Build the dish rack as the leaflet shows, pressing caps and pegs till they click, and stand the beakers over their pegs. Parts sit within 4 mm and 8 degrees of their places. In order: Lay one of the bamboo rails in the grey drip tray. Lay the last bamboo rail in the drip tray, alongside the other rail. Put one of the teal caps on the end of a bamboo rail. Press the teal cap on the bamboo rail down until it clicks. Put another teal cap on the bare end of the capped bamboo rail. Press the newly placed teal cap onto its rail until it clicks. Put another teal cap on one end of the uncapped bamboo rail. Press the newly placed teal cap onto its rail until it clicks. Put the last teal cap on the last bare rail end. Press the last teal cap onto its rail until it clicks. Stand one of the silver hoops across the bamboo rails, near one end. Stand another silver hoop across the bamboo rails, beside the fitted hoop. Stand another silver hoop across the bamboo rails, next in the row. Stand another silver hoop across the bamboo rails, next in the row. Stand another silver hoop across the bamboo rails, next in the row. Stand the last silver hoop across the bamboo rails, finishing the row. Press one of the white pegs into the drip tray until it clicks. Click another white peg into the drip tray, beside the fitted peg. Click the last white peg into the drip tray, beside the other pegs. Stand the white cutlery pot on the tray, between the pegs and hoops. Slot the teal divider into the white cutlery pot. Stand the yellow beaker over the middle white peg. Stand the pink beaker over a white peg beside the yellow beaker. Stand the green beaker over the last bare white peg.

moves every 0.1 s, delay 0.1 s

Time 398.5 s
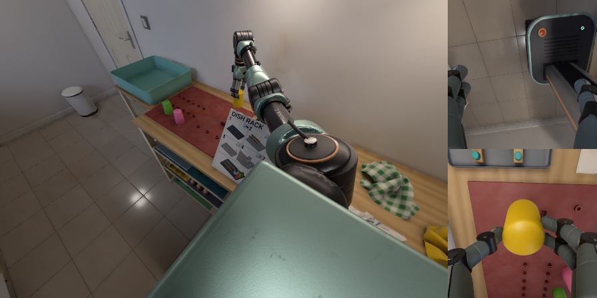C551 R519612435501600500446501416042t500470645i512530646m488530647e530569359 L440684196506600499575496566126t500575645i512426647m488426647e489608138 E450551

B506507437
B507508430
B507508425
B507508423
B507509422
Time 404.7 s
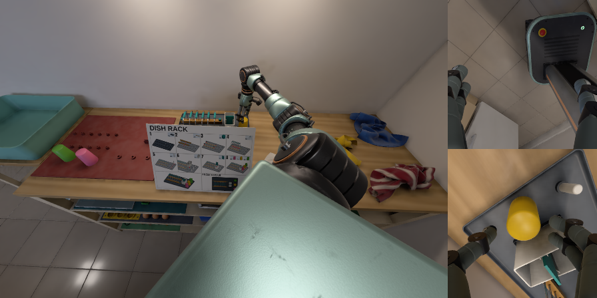C551 R528638422501600501448501415065t500459646i512541647m488541647e557588348 L439684196506600499575496566126t500575645i512426647m488426647e487608138 E450551

R488449507
R478452513500501500500
R468459517500501500500
R457472517500502500500
R449484514
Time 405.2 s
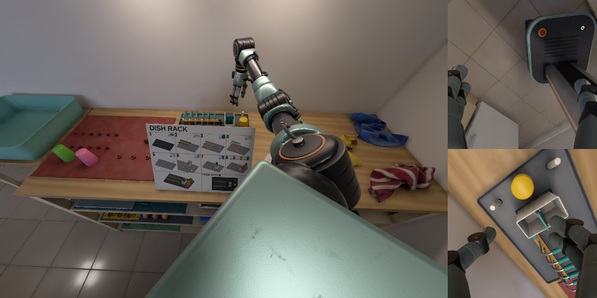C551 R517614429500600500446500416065t500458646i512541647m488541647e542579355 L439684196506600499575496566126t500575645i512426647m488426647e487608139 E450551

R445494507500501499500
R444502500500501499500
R450515494501502500500
R459524491
R476526492501501500500
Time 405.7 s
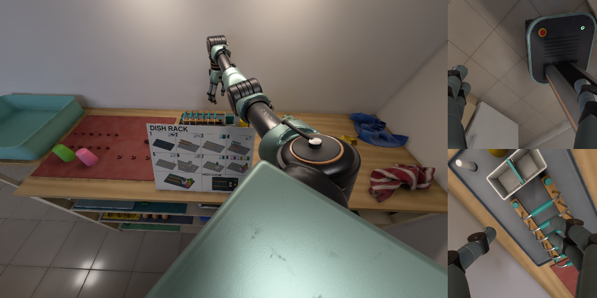C551 R490617431500600500443500418065t500458646i512541647m488541647e516568357 L440684196506600499575496566126t500575645i512426647m488426647e488608139 E450551

R489521495
R497512498
hold
hold
hold
B503501503
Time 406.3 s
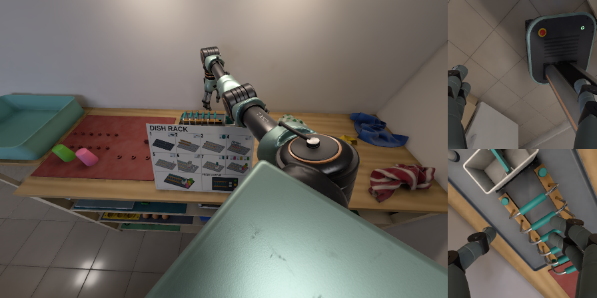C551 R485624429500600500443500418065t500458646i512541647m488541647e512572355 L440684196506600499575496566126t500575645i512426647m488426647e487608138 E450551

B512505515
B525511531
B538516546
B548521558
B554524566
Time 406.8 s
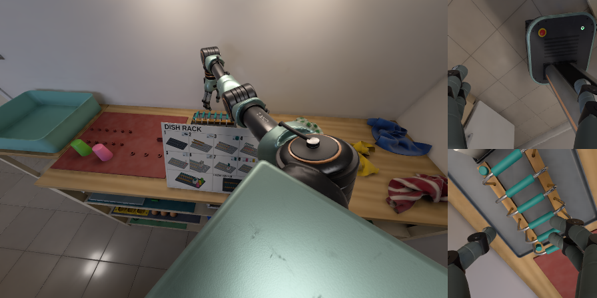C551 R484624430499600500443500418065t500458646i512541647m488541647e509572355 L438684196506600500575496566126t500575645i512426647m488426647e484608139 E450551

B555526568
B554526568
B548523561
B542519553
B531513540
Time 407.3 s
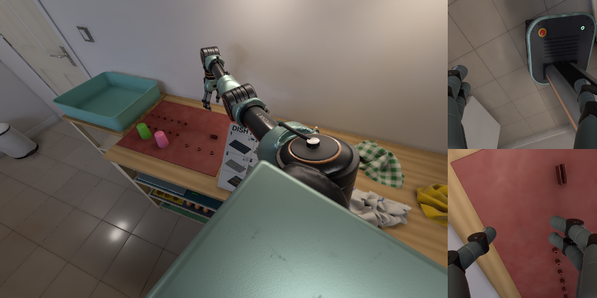C551 R485625429500600500443500418065t500458646i512541647m488541647e513572354 L440684196507600499575496566126t500575645i512426647m488426647e489608137 E450551

B518507524
hold
hold
hold
hold
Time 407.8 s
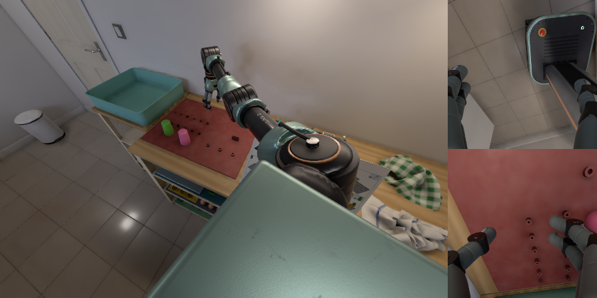C551 R486624429500600500443500418065t500458646i512541647m488541647e514573354 L440684196506600500575496566126t500575645i512426647m488426647e489607138 E450551

hold
R496500499
hold
hold
hold
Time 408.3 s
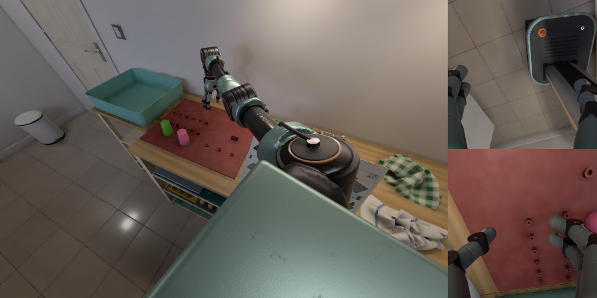C551 R485624429500600500443500418065t500458646i512541647m488541647e513572354 L440684196506600499575496566126t500575645i512426647m488426647e488608138 E450551

hold
R492499492500498500500
R483499485500496500500
R474499478500494500500
R467498472500492500500
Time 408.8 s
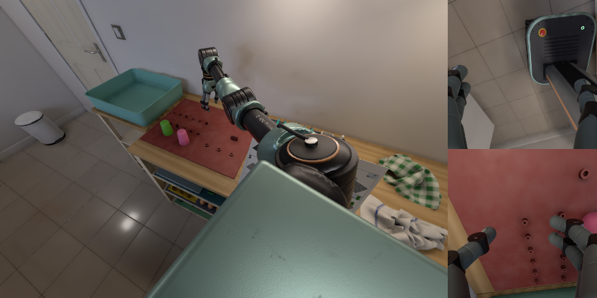C551 R483624428500600500445500417065t500458646i512541647m488541647e512576353 L440684196506600499575496566126t500575645i512426647m488426647e487608138 E450551

R463498468500491500500
R461499466500491500500
R460499467500491500500
R460500466500490500500
R461501468500491500500
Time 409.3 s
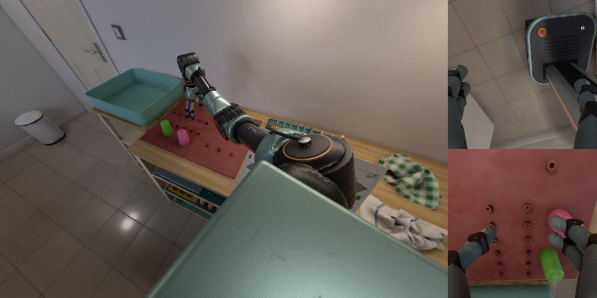C551 R462624411500600501459501409065t500458646i512541647m488541647e504586346 L440684196506600499575496566126t500575645i512426647m488426647e488608138 E450551

R462506468499491500500
R470514475499493500500
R479522481500494500500
R490523490
R497519496500499501500
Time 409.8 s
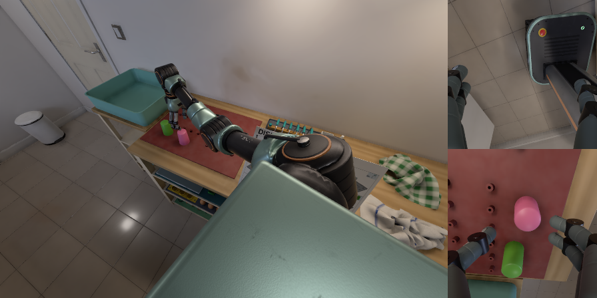C551 R445630397501600500473501404065t500458646i512541647m488541647e495591339 L440684196506600499575496566126t500575645i512426647m488426647e488608139 E450551

R501510499
hold
hold
hold
hold
hold
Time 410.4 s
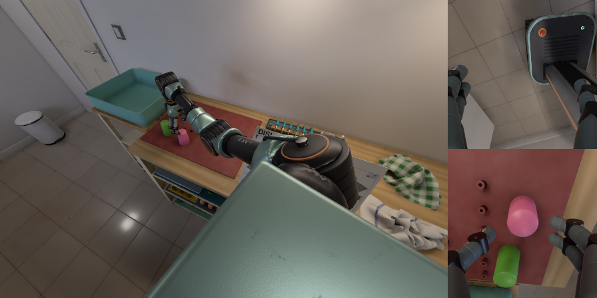C551 R444636396500600500474500404065t500458646i512541647m488541647e495593337 L440684196506600499575496566126t500575645i512426647m488426647e488608139 E450551

R500499500
hold
R500499500
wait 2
R501507499
R501516499
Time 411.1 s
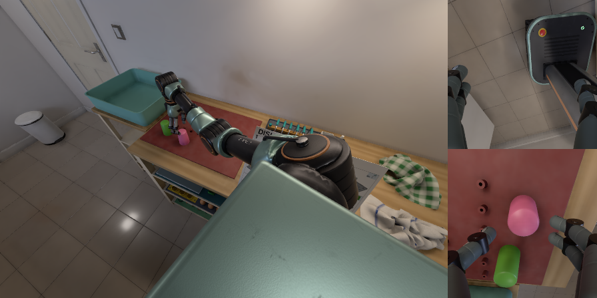C551 R444636397500600500474500404065t500458646i512541647m488541647e495593337 L440684196506600499575496566126t500575645i512426647m488426647e488608139 E450551

R501520499
R500517500
R501515499
R501511499500500500500
hold
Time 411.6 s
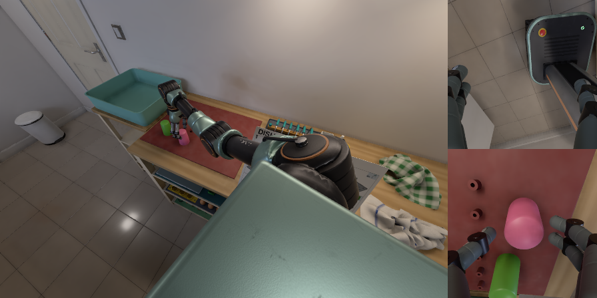C551 R444645397500600500474500404065t500458646i512541647m488541647e495595336 L440684196506600499575496566126t500575645i512426647m488426647e488608138 E450551

hold
hold
R501499499
Rt500504500i500496500m500496500
Rt500505500i500495500m500495500
Rt500505500i500495500
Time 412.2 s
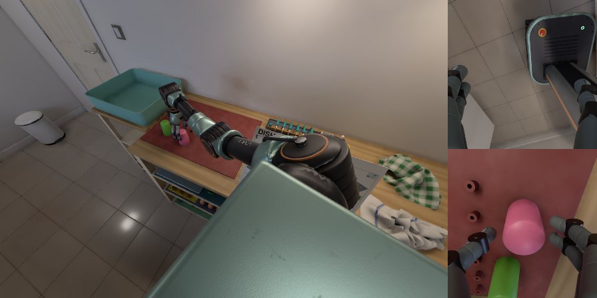C551 R444647397500600500474500404063t500460646i512540647m488540647e495595336 L440684196506600499575496566126t500575645i512426647m488426647e488608139 E450551

Rt500505500i500495500m500495500
Rt500505500i500495500m500495500
Rt500505500i500495500m500495500
Rt500505500i500495500m500495500
Rt500505500i500495500m500495500
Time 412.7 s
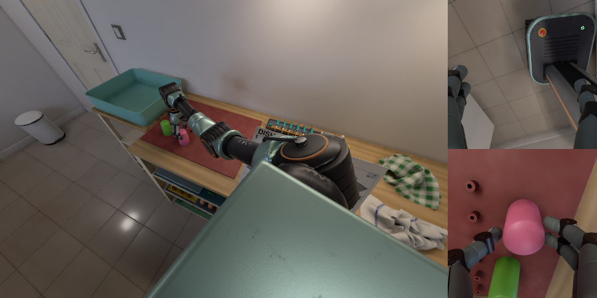C551 R444647397500600500474500404048t500467646i512533647m488533647e495595336 L440684196506600499575496566126t500575645i512426647m488426647e488608139 E450551

Rt500505500i500495500m500495500
Rt500501500i500499500m500499500
Rt500505498i500497499m500496499
Rt500510497i500493498m500493498
Rt500512497i500491498m500491498
hold
Rm500491498
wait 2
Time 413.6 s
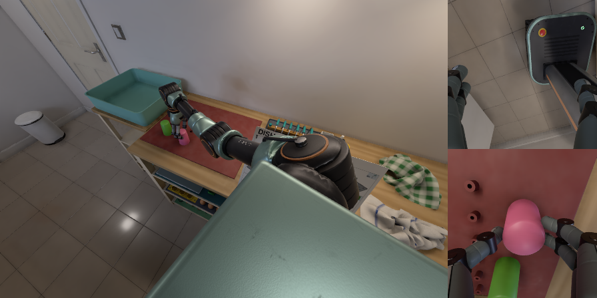C551 R444647397500600500474500404043t500470645i512530646m488530647e495595336 L440684196506600499575496566126t500575645i512426647m488426647e488608138 E450551

R500492499
R500483499
R501474500
R502468501
R504461505500501500500
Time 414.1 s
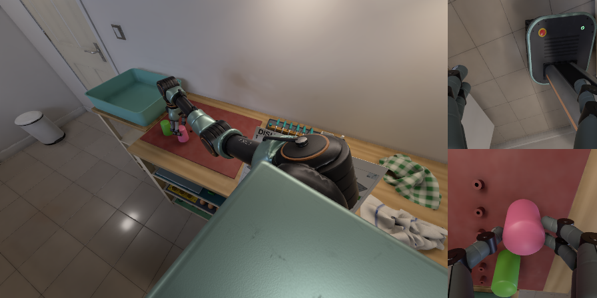C551 R444639397500600500474500404043t500470645i512530646m488530647e495594337 L440684196506600499575496566126t500575645i512426647m488426647e488608138 E450551

R507454510500502500500
R511454517500504500500
R517458524500505500500
R523467530499507500500
R529475533500508500500
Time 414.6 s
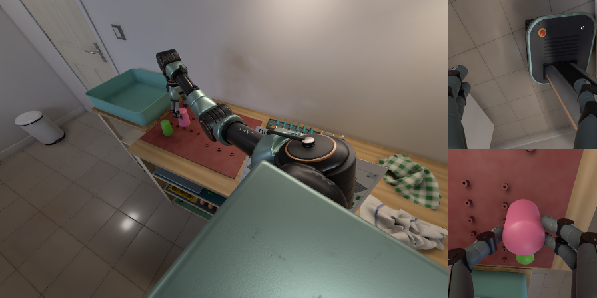C551 R449617406500600500468500405043t500470645i512530646m488530647e495583343 L440684196506600499575496566126t500575645i512426647m488426647e488608139 E450551

R534485533500509500500
R538492532500509500500
R542496529501510500500
R544497526501510500500
R544499520501509500500
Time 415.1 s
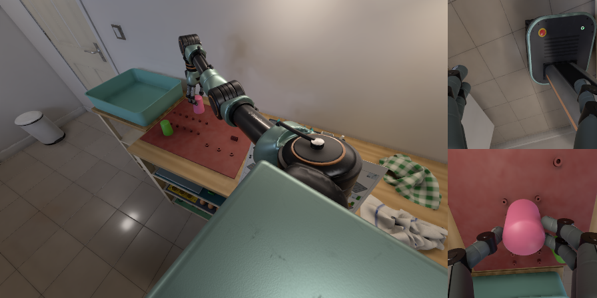C551 R469612423500600500452500412043t500470645i512530646m488530647e502568352 L440684196506600499575496566126t500575645i512426647m488426647e488608138 E450551

R541498515500508500500
R533499510500506499500
R523498506501504499500
R511499501
hold
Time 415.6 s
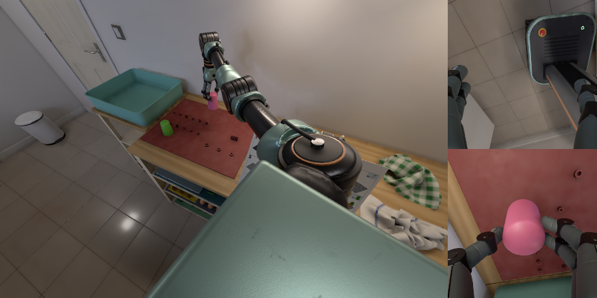C551 R486612430500600500442500418043t500470645i512530646m488530647e511566356 L440684196506600499575496566126t500575645i512426647m488426647e487608138 E450551

R500498498
hold
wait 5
B498500497
B493499487
R501498497500500501500 B486497473
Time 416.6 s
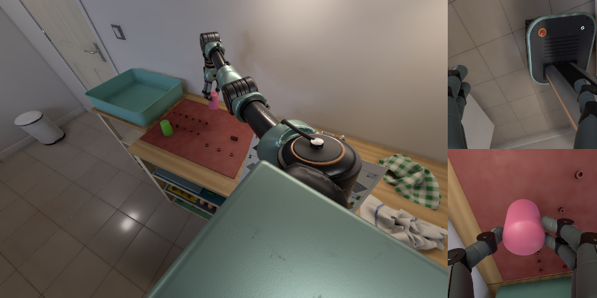C551 R486612430501600500442501418043t500470645i512530646m488530647e512567356 L440684196506600499575496566126t500575645i512426647m488426647e488608138 E450551

B478496459
R505498498 B471495446
B466495436
B462495429
B460495426
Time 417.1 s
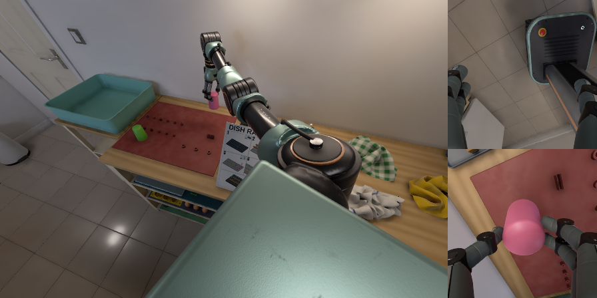C551 R486612430500600500442500418043t500470645i512530646m488530647e513568355 L440684196506600499575496566126t500575645i512426647m488426647e488608137 E450551

B460495424
B462495427
B465495433
B469495442
B475496452
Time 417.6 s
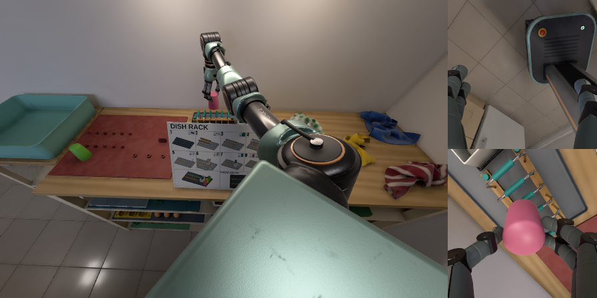C551 R486612430500600500442500418043t500470645i512530646m488530647e512567356 L439684196506600499575496566126t500575645i512426647m488426647e487608138 E450551

B482497465
R497499499500500499500 B490499479
hold
hold
hold
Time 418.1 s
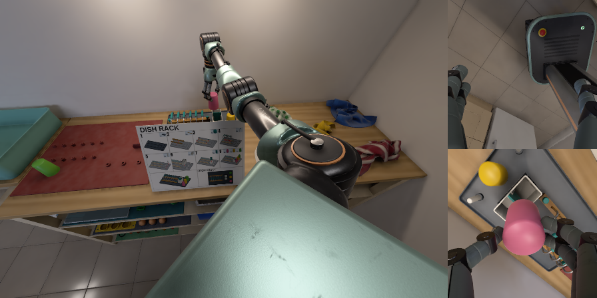C551 R485612430500600500442500418043t500470645i512530646m488530647e511567356 L439684196506600500575496566126t500575645i512426647m488426647e486608139 E450551

hold
hold
hold
hold
hold
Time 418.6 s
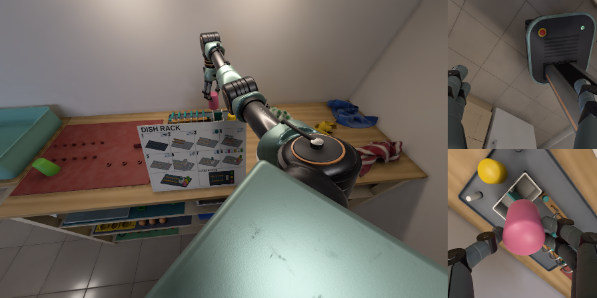C551 R486612430500600500442500418043t500470645i512530646m488530647e512567356 L440684196506600499575496566126t500575645i512426647m488426647e487608138 E450551

hold
hold
R511498499500498500500
R522498499500496500500
R529499495501495501500
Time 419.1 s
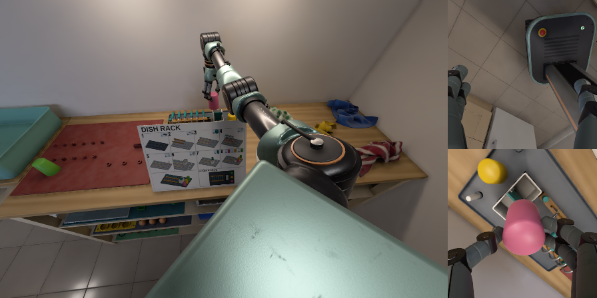C551 R487612430500600500443500418043t500470645i512530646m488530647e513567356 L440684196506600499575496566126t500575645i512426647m488426647e488608138 E450551

R532499491503494501500
R532501486504493501500
R527503478504493501500
R521506471504493501500
R514512472499494500500
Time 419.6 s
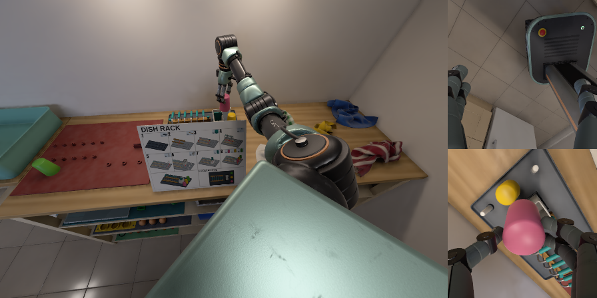C551 R502613425499600506453504412043t500470645i512530646m488530647e534583354 L440684196506600499575496566126t500575645i512426647m488426647e487608138 E450551

R508518477494495499500
R503521486493497499500
R500520494496499499500
R500513498
hold
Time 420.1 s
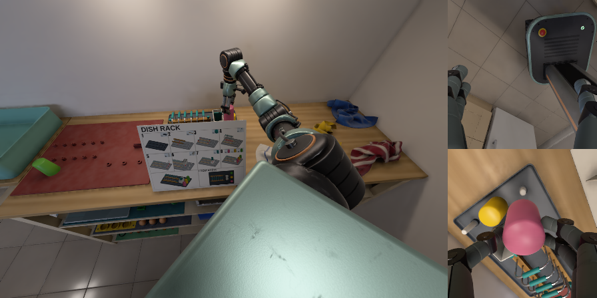C551 R506622415500600500460500409043t500470645i512530646m488530647e545589350 L440684196506600499575496566126t500575645i512426647m488426647e487608138 E450551

hold
hold
R508499494
R516501491
R518507490
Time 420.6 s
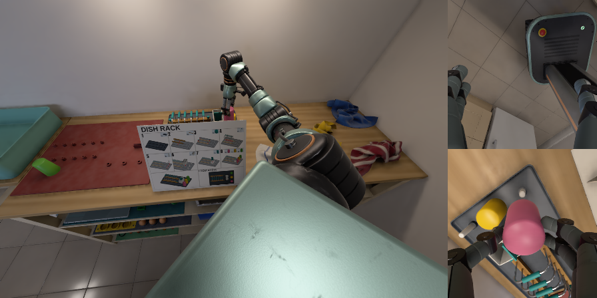C551 R508624415500600500460500409043t500470645i512530646m488530647e547590350 L440684196506600499575496566126t500575645i512426647m488426647e488608139 E450551

R516514491
R509522494
R502527498
R499530499
R499530499
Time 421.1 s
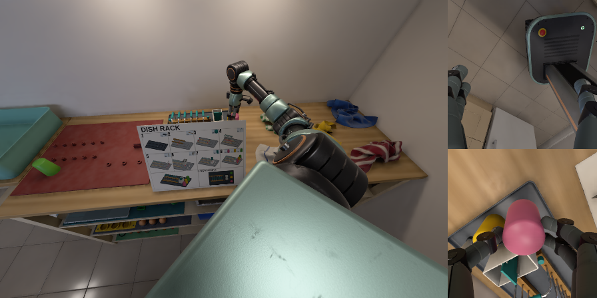C551 R513633412500600500459500409043t500470645i512530646m488530647e556590347 L439684196506600499575496566126t500575645i512426647m488426647e487608139 E450551

R500526499
R501520498
R501514498
R500509499
R499504499
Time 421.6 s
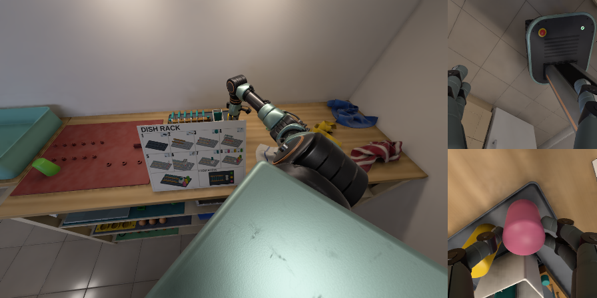C551 R514647412500600500459500409043t500470645i512530646m488530647e555595344 L439684196506600499575496566126t500575645i512426647m488426647e487608138 E450551

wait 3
Rt500505499i500496499m500496499
Rt500499500i500499500m500499500
Rt500498500i500502500m500502500
Rt500498500i500503500m500503500
Rt500497500i500504500m500504500
Rt500494500i500506500m500506500
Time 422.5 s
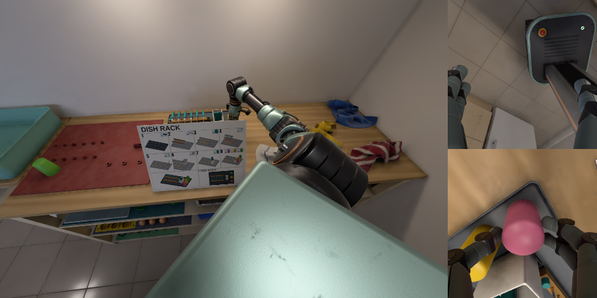C551 R513648412500600500459500409047t500468645i512531646m488531647e555596344 L439684196506600499575496566126t500575645i512426647m488426647e487608139 E450551

hold
Ri500503500m500503500
hold
hold
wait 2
R500489499t500496500i500505500m500504500
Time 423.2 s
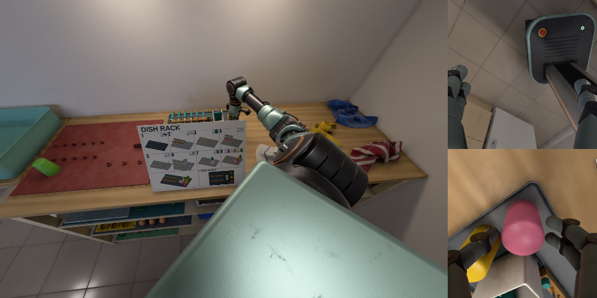C551 R513648412500600500459500409057t500462645i512536646m488537646e555596344 L439684196506600499575496566126t500575645i512426647m488426647e487608139 E450551

R500479499
R501471500i500504500m500504500
R501466501500501500500
R503462510500503500500
R504461520500506500500
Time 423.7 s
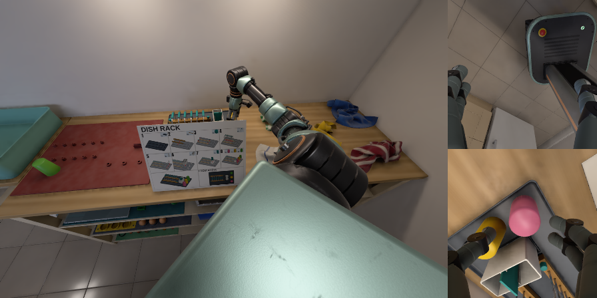C551 R514635413500600500458500409065t500458645i512541646m488540646e556592346 L439684196506600499575496566126t500575645i512426647m488426647e487608139 E450551

R500470531500511500500
R494481537500514500500
R484492532500513500500
R477497526501512499500
R475499519501511499500
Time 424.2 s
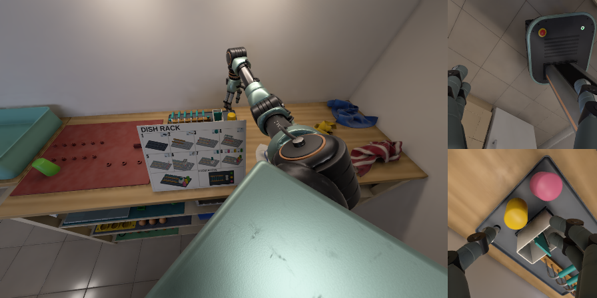C551 R511624429499600499441499420065t500458645i512541646m488541646e536582354 L439684196506600499575496566126t500575645i512426647m488426647e487608138 E450551

R478498512501508499500
R484498507501505499500
R493499502
hold
hold
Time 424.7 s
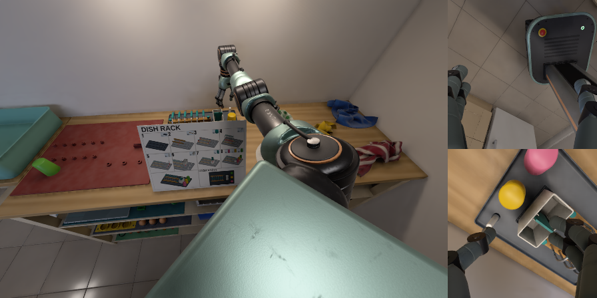C551 R503624434500600499433500426065t500458645i512541646m488541646e521569357 L440684196506600499575496566126t500575645i512426647m488426647e488608138 E450551

hold
hold
B504501506
B511502516
B519503529
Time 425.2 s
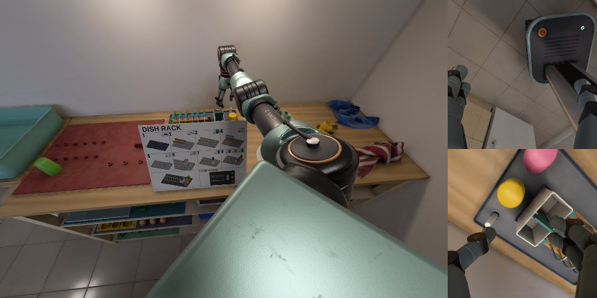C551 R502624435500600500433500426065t500458645i512541646m488541646e521570357 L439684196506600499575496566126t500575645i512426647m488426647e486608139 E450551

B528505542
B535507553
B541508563
B544509569
B548511574
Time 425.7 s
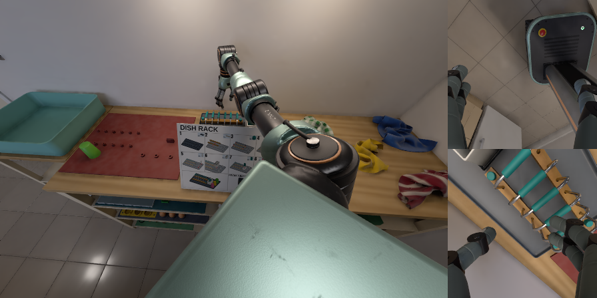C551 R502625434500600500433500426065t500458645i512541646m488541646e526570355 L439684196506600499575496566126t500575645i512426647m488426647e487608137 E450551

B549512576
B551512578
B549511576
B547510573
B542509566
